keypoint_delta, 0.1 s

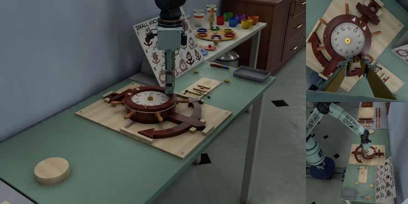R 58 565 1217, 0 100 0, 13 0 99, 31. Base. Camera 657, -1 46 89, 100 1 0

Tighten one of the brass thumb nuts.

R500500500517500501482500500
